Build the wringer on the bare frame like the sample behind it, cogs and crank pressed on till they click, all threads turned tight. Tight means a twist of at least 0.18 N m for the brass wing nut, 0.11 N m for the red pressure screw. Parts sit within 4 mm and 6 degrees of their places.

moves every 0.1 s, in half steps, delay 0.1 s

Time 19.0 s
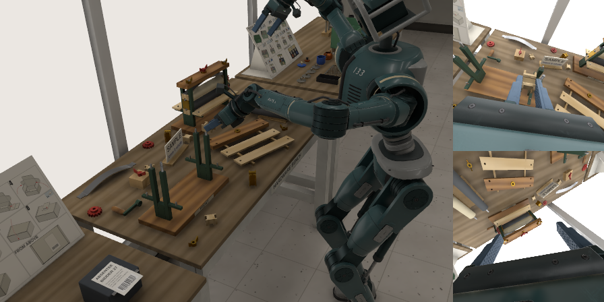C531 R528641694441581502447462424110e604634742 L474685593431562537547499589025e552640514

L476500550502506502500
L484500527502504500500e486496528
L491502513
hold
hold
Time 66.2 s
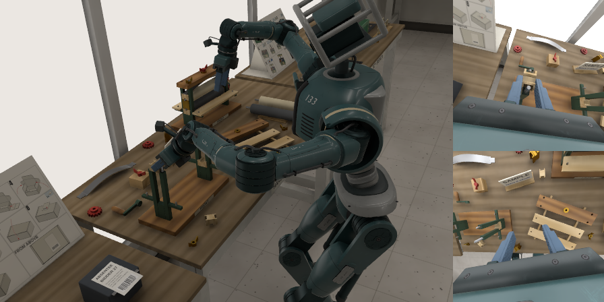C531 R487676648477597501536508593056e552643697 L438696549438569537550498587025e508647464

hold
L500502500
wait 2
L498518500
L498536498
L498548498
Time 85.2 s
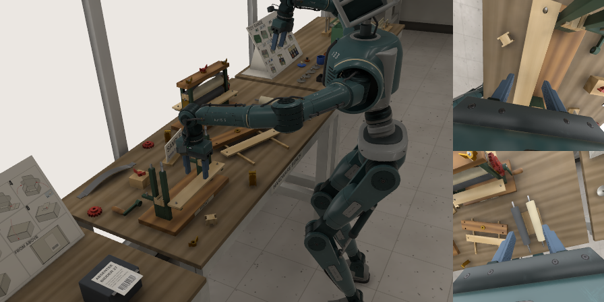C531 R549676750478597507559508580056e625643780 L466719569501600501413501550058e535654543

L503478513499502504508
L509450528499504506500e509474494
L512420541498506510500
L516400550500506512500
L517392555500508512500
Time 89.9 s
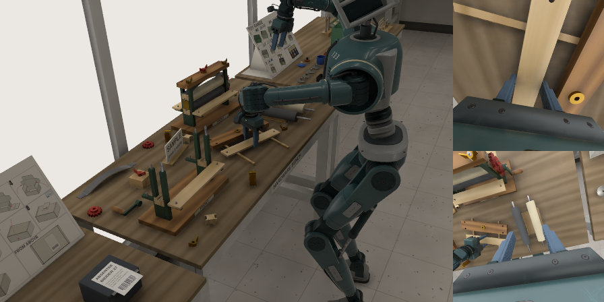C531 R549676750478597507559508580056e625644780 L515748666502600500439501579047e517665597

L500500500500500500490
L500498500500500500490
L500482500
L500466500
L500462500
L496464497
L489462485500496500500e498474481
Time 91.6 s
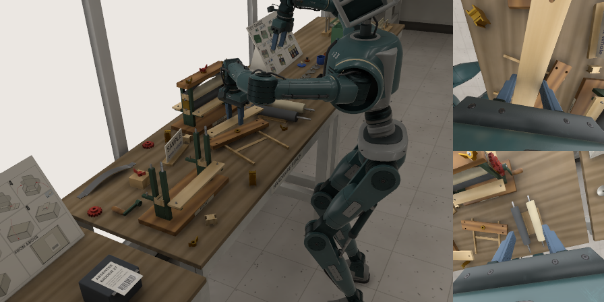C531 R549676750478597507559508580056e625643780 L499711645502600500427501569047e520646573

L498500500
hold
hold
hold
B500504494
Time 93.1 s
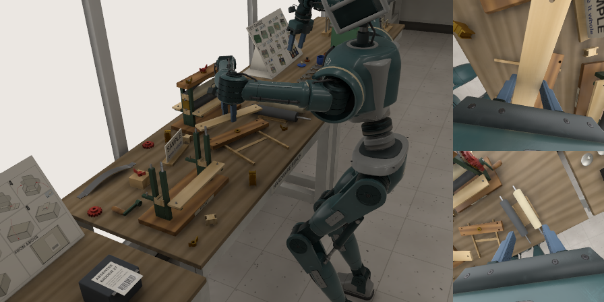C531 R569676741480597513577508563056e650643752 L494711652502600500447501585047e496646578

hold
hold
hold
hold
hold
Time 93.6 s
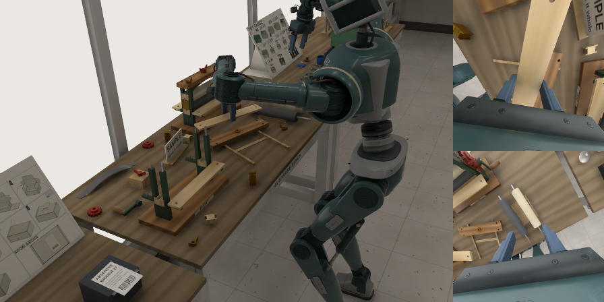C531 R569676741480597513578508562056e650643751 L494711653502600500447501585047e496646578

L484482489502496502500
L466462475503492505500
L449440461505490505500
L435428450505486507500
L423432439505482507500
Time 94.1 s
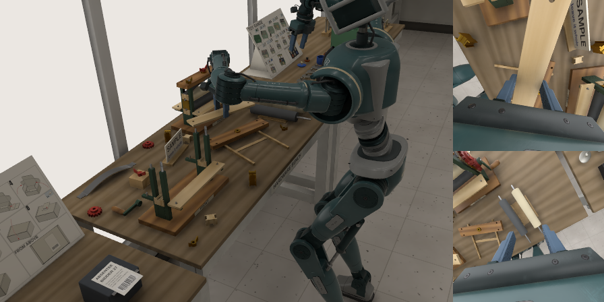C531 R569676741480597513578508562056e650643751 L483699645497600503441496580047e497643569

L416450432503482507500e513484447
L408472428501480504500e511494457
L405490426500478502500e507506467
L402500421500478500500e503510476
L403506423500480500500e501508486
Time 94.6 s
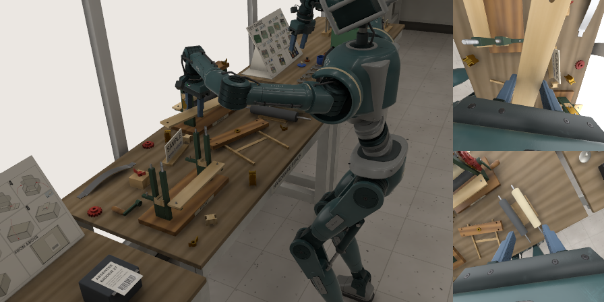C531 R569676741480597513578508562056e650643751 L458692625494600504427493567047e499642558

L409522426498480498500e499514496
L416540432497480495500e494520509
L421560435497482493500
L432572445497484493500
L449564459497488495500
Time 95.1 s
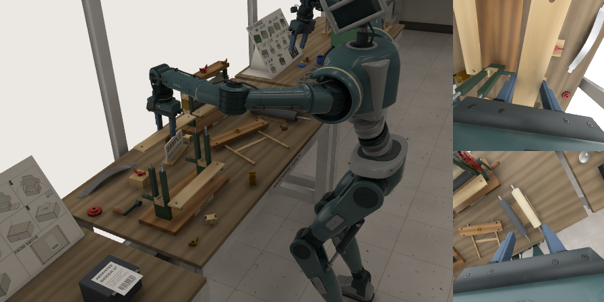C531 R569676741480597513578508562056e650643751 L437703607499600502416498555047e498647560

L465546472497492495500
L480524488
L491512496
hold
L500500500
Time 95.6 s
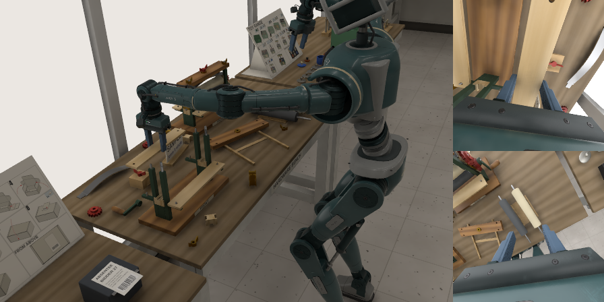C531 R569676741480597513578508562056e650643751 L430712601501600500414501550047e496653566

hold
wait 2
L512512480
L524526460
L533536448
L536538442e523506427
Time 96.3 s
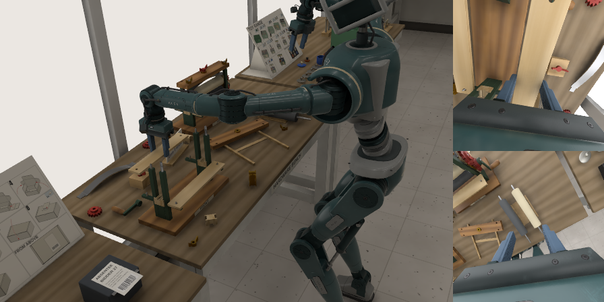C531 R569676741480597513578508562056e650643751 L435717594501600500414501550047e498654556

L536538444502498498500e526506432
L532536451
L518530471500500500500
L506526489
L500522500
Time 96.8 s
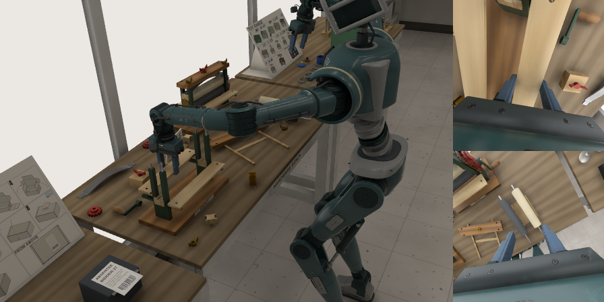C531 R569676741480597513578508562056e650643751 L442726584501600501413501550047e503657544

L500520500
L500516500
L500512500
hold
hold
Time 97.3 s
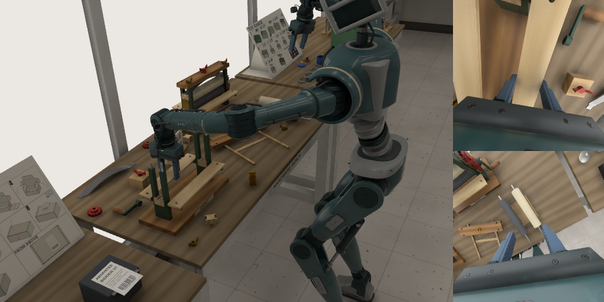C531 R569676741480597513578508562056e650643751 L441729584501600501413501550047e503658544

hold
L500500500500500500511
hold
hold
hold
L500488500
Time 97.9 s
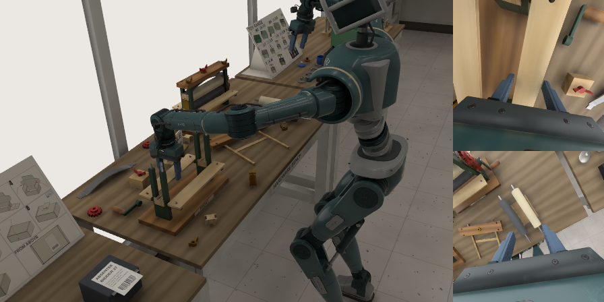C531 R569676741480597513578508562056e650643751 L441729584501600501413501550058e503658544

L500468500
L500454500
L500456500
L504456503500502502500
L509450504501504504500
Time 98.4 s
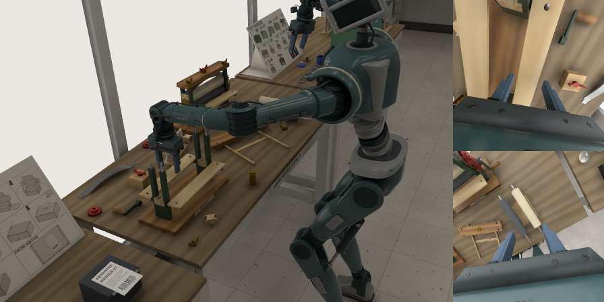C531 R569676741480597513578508562056e650643751 L441720584501600501413500550058e504655543

L517430508502508509500e515470477
L522406511501510515500e520468469
L528390514501512516500e525474466
L528386514501514516500e522474474
L537392520501520516500
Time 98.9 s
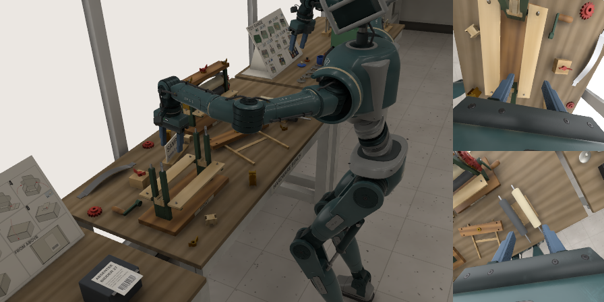C531 R569676741480597513578508562056e650643751 L447696587489599503419489558058e509648535

L558404526502526513500
L581432535501534506500
L600464541500542500500
L609486545498546498500
L609498545498546500500
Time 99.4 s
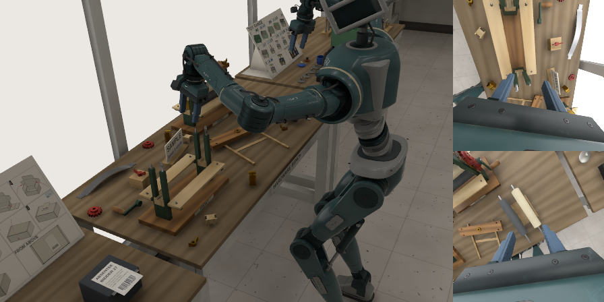C531 R569676741480597513578508562056e650643751 L467677596482598508442483579058e513646530

L594502540497540504500
L567502530499530506500
L541502519501518504500
L520502510502510502500
L509502504
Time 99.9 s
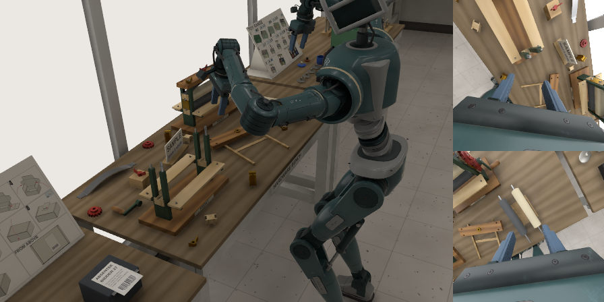C531 R569676741480597513578508562056e650643751 L486676604481597512467482593058e515646528

hold
hold
hold
R484520497498496498512
R464542495499492494500
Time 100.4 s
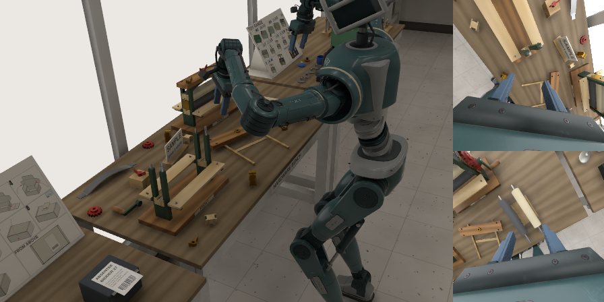C531 R568677741481597512577508563056e649643751 L487677604481597513468481593058e515646528

R444564493498486491500
R433578490496482489500
R427590489496482489500
R422592490496480489500e408500502
R422590490496480489500 Le502494500
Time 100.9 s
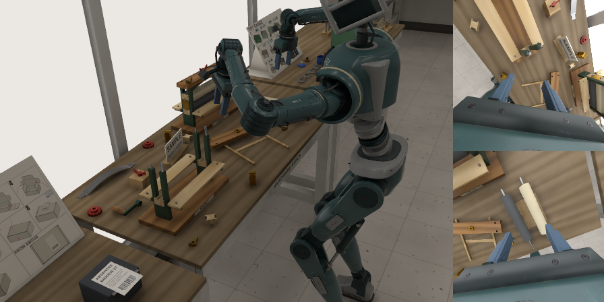C531 R550699738490599506566502575068e628642753 L487677604481597513468482593058e515647528

R423588488496480491500
R423590488496480491500
R426584491496482491500
R440566492495486493500
R460544494497490495500
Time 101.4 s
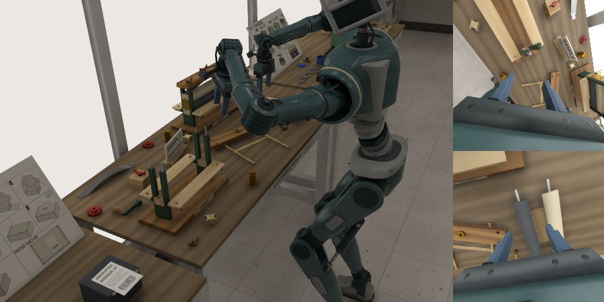C531 R531722735499600501553500585068e603649749 L486677604481597513468482593058e515646528

R476524497
R488512500500498500500
R496504499
hold
hold
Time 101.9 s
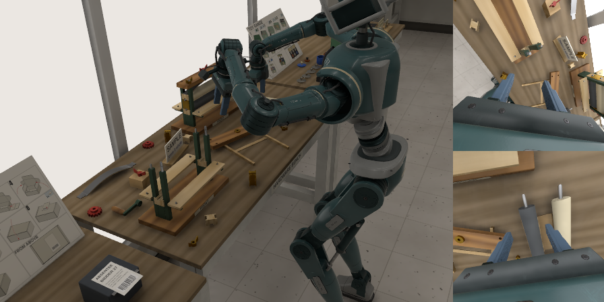C531 R527726735500600500551500586068e599651747 L487677604481597513468482593058e515646528

hold
hold
R518510491
R539522479500498500500
R555532472
R559536469
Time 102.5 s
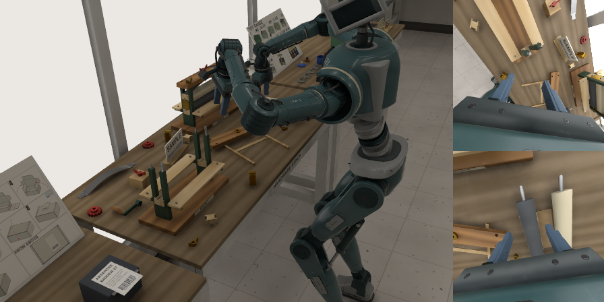C531 R535730731500600500550500587068e604652749 L487677604481597513468482593058e515646528

R555536472
R541534480
R525534489e509508504
R509534494e496506499
R502532498
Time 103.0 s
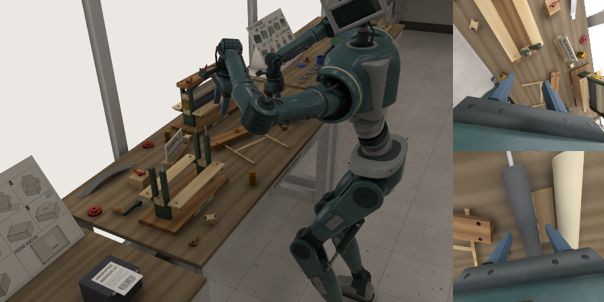C531 R544738726500600500550500587068e609655751 L487676604481597513468481593058e515645528

R500528500
R498520500
R500514500500500500460
R500506500500500500460
R500500500500500500460
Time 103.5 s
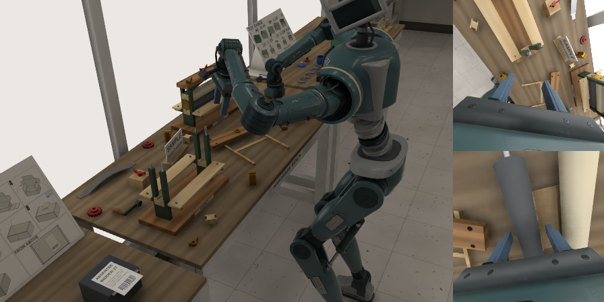C531 R544744726500600500550500587059e608657751 L487677604481597513468482593058e515646528

R500500500500500500460
R500500500500500500460
R500500502500500500490
R500498502500500500490
R500482502500500500490
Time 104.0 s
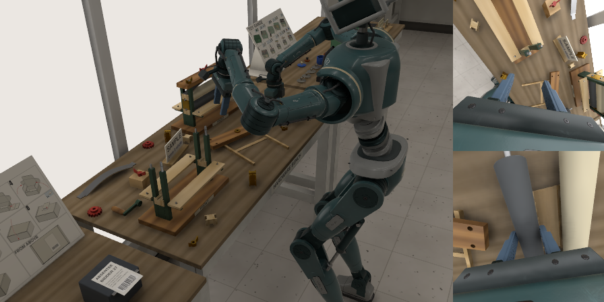C531 R544744726500600500550500587045e608657751 L487677604481597513468482593058e515646528

R500466500
R498458498
R499456496502498502500
R494450489501492504500
R489442473501482506500 L500500500
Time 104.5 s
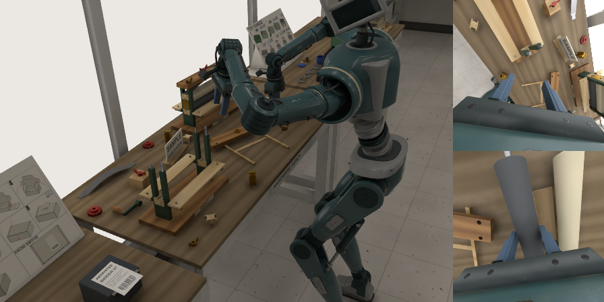C531 R544734725498600500548500588044e610653751 L487677604481597513468482593058e515646528

R484422458502472509500
R481402445504464511500e490454490
R477392440506460511500e486448487
R476388438506460511500e485448485
R477390440506460511500e483450482
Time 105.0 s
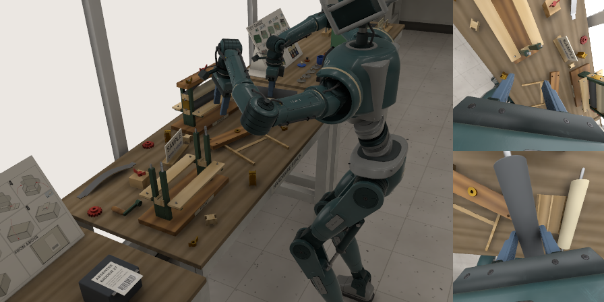C531 R538709711488599502516500599044e608642749 L486677604481597513468482593058e515646528

R478390438507460514500e482448478
R477392440509462514500e479446473
R477394442510462512500
R483416454507470507500
R488440467505478507500
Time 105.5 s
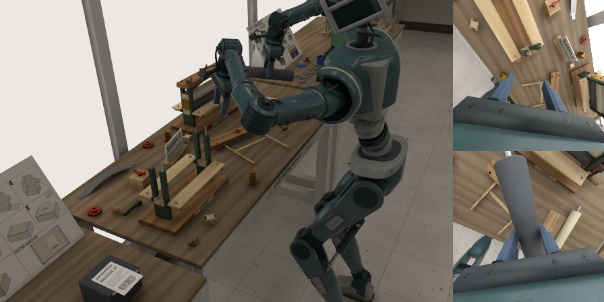C531 R532681695477597504481491598044e602628742 L486677604481597513468482593058e515646528

R493466482503488505500
R496482491
R499492496
R500496500500500502500
hold
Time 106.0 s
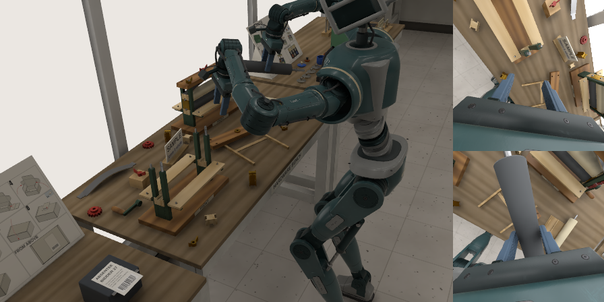C531 R531677693474597504476490597044e601627741 L486677604481597513468482593058e515646528

hold
hold
B500501500
B500503500
B500506500
B500510500
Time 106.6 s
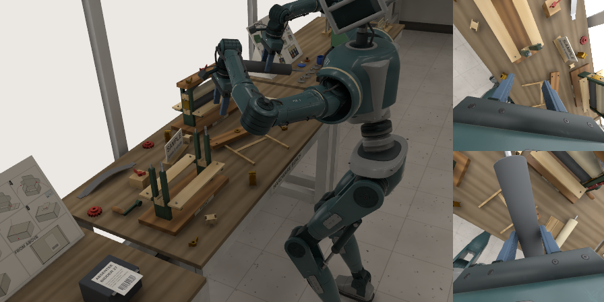C531 R531677692474596504476490597044e601627740 L486677603481597513468482593058e514646527

B499513500
B499515500
B499517500
B500519500
B500521500
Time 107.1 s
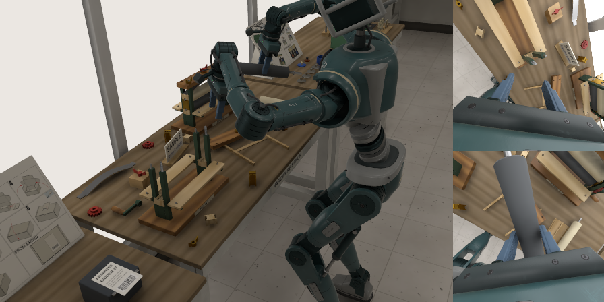C531 R527677684474596504476490597044e596627732 L482677596481597513468482593058e510646520

B499524500
B499526500
B499528500
B499529500
R500496500 B499532500
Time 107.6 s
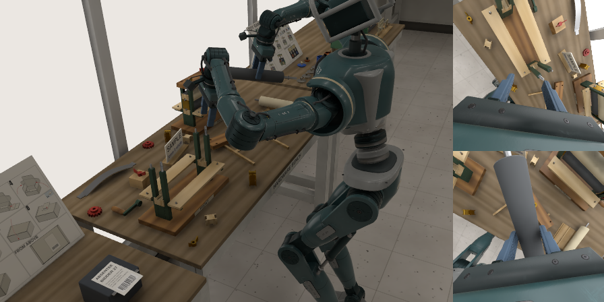C531 R519677672474597504476490597044e589627719 L475677583481597513468482593058e503646507

B499533500
B499534500
B499535499
B499536499
B498538500
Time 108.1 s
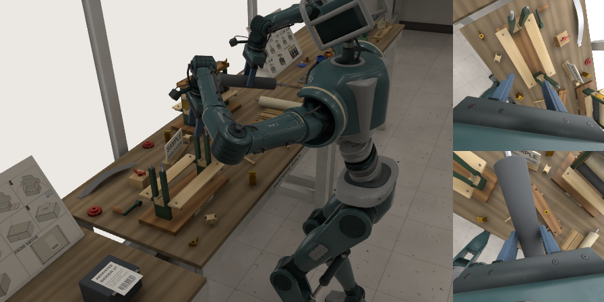C531 R510677655474596504476490597044e580627703 L465677567481597513468482593058e493646490

B498538500
B499539500
B499539500
B499540500
B499540500
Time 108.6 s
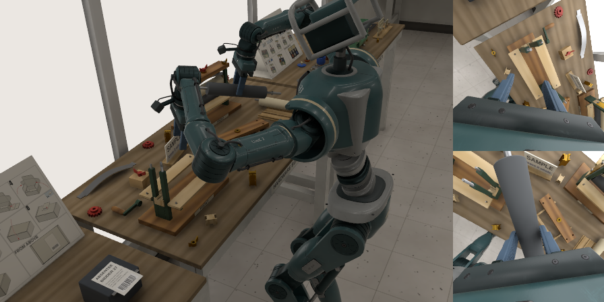C531 R499677636474597504476490597044e570627684 L455677548481597513468482593058e483646471

B498540500
B498539500
B499538500
B499537499
B499536499
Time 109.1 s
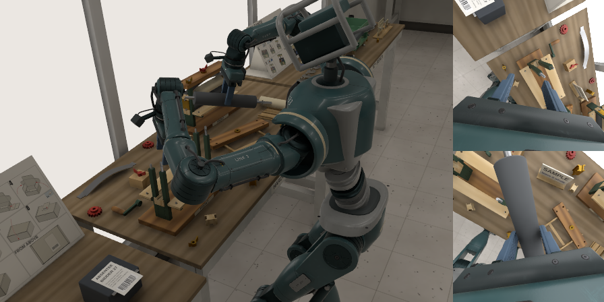C531 R489677617474597504477490597044e559627665 L444677529481597513468482593058e472646453

B499535500
B499534500
B499533500
B499530500
B499529500
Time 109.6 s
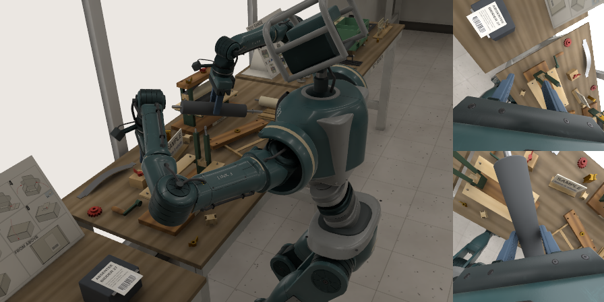C531 R481677603474597504477490597044e552627652 L436677514481597513468482593058e465646440

B499528500
B499525500
B499523500
B499521500
B499518500
